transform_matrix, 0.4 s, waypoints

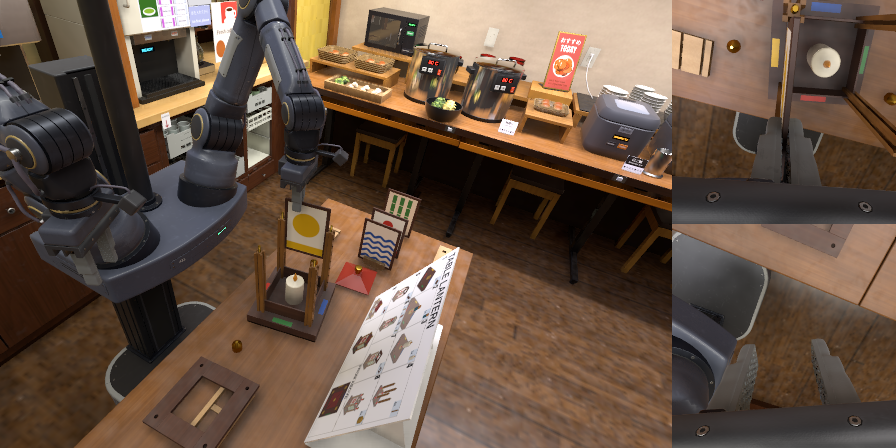R 240 -282 312, 0 0 -100, 45 -89 -1, 42. L 386 96 280, 0 0 -100, 19 -98 0, 4. Base. Camera 733 -510 772, -30 74 -61, 89 45 11
right matrix: 0.893 0.450 -0.003 0.240 0.450 -0.893 0.004 -0.282 -0.001 -0.005 -1.000 0.312; gripper: 0.042
left matrix: 0.982 0.187 -0.001 0.386 0.187 -0.982 0.000 0.096 -0.001 0.000 -1.000 0.280; gripper: 0.004
base: 0.000 0.000 0.000

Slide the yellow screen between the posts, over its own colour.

left matrix: 0.983 0.186 0.002 0.386 0.186 -0.983 0.004 0.096 0.003 -0.003 -1.000 0.232; gripper: 0.006
